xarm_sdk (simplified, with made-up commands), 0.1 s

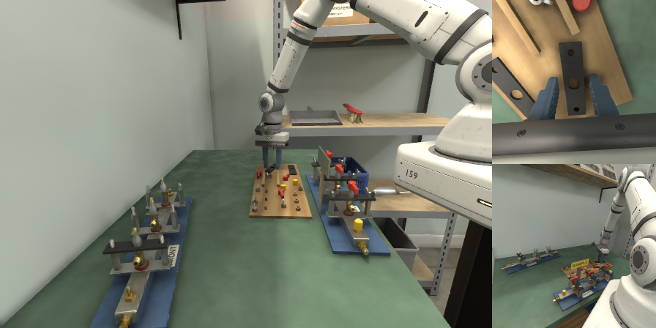R 336 -465 21, 0 0 -100, 75 -67 0, 36. Base. Camera 643 373 320, -23 -92 -31, -97 25 -3
arm.set_servo_cartesian([335.9, -464.8, 21.5, -179.7, 0.0, 48.2])
arm.set_gripper_position(279)
base.move(0.0, 0.0, 0.0)

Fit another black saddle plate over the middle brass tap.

arm.set_servo_cartesian([336.1, -464.7, 21.1, -179.8, 0.0, 48.2])
arm.set_gripper_position(0)
base.move(0.1, 0.0, 0.0)
